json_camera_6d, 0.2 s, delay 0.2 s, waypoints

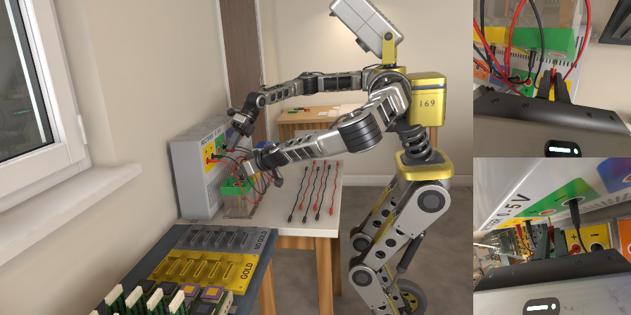R -23 -36 1406, -47 87 -13, 30 29 91, 10. L 6 52 1282, -62 30 72, -67 29 -69, 10. Base. Camera 579, -11 -95 -29
{"right": {"position": [-0.023, -0.036, 1.406], "rotation": [-0.830, -0.388, 0.401, 0.301, 0.293, 0.907], "gripper": 0.010}, "left": {"position": [0.006, 0.052, 1.282], "rotation": [0.415, 0.910, -0.024, -0.665, 0.285, -0.690], "gripper": 0.010}, "base": [0.000, 0.000, 0.000]}

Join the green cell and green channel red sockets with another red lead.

{"right": {"position": [-0.028, -0.034, 1.407], "rotation": [-0.829, -0.389, 0.402, 0.303, 0.292, 0.907], "gripper": 0.000}, "left": {"position": [0.006, 0.056, 1.282], "rotation": [0.415, 0.910, -0.024, -0.665, 0.285, -0.690], "gripper": 0.000}, "base": [0.000, 0.000, 0.000]}
